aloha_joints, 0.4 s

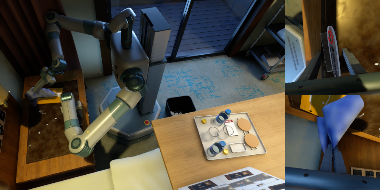R joints 92 40 -112 126 20 -70 98, 671 -135 662, 80 15 -58, -19 98 0, 4. L joints 73 30 -95 120 70 -86 6, 466 88 513, 0 0 -100, 100 8 0, 62. Torso joints 408. Base. Camera 345 797 1769, -28 -49 -83, -92 37 9
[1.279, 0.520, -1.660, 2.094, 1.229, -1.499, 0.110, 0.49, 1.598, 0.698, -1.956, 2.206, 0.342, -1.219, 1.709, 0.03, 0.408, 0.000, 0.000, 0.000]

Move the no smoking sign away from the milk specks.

[1.295, 0.522, -1.649, 2.107, 1.250, -1.511, 0.117, 0.49, 1.608, 0.679, -1.951, 2.173, 0.409, -1.226, 1.703, 0.01, 0.408, 0.000, 0.000, 0.000]
